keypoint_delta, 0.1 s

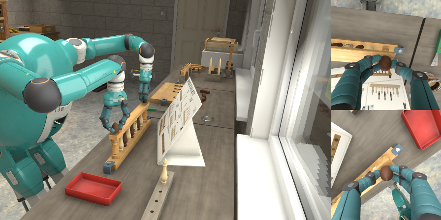R -164 437 971, 0 100 -1, -79 0 -62, 20, tips 0 -19 145, 12 17 146, -12 18 146. L -77 437 1342, 0 100 0, 18 0 98, 19, tips 0 19 145, 12 -18 147, -12 -17 146. Base. Camera 594, 2 35 94, 100 -6 0

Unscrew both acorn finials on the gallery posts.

R500499500488500491511500509t500510496i500492497m500492497 L500499500497500486502500514t500489495i500509497m500508497 B500500500
